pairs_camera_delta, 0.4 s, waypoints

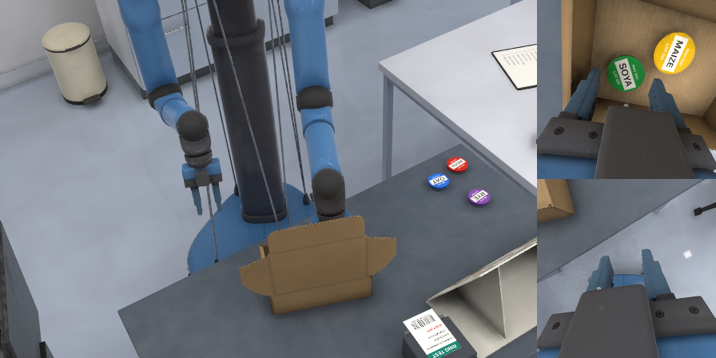R -152 73 1774, 15 91 38, -98 18 -4, 40. L 168 192 1727, 13 80 58, -97 22 -7, 66. Base. Camera 1412, -11 -71 -69

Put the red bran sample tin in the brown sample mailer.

R: position x=+0 y=+0 z=+0 | L: position x=+33 y=-63 z=-18 rotation rx=-1.2 ry=-7.2 rz=-8.6 grip=+4 | base forward=+0 left=+0 turn_left=+0.0
